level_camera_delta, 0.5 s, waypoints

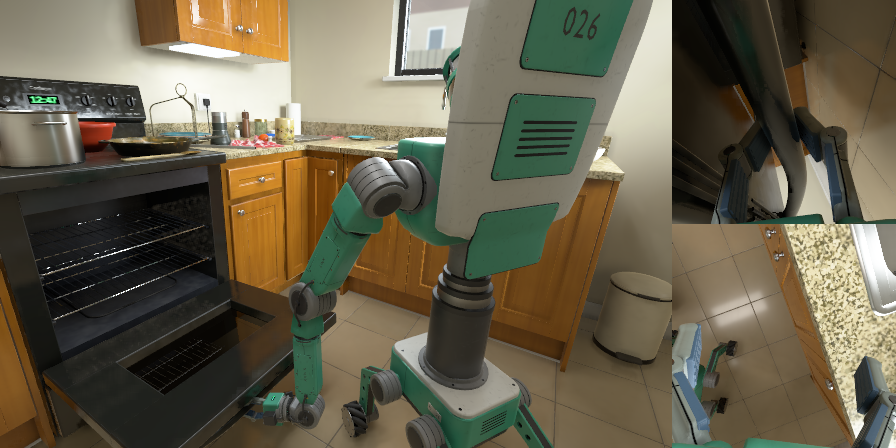R 548 70 1460, -15 94 31, 90 0 43, 116. L -261 862 803, -96 21 21, 19 98 -12, 17. Base. Camera 1105, 1 32 95, 100 -2 0

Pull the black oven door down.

R500500500 L522497494499499499529 B500500500
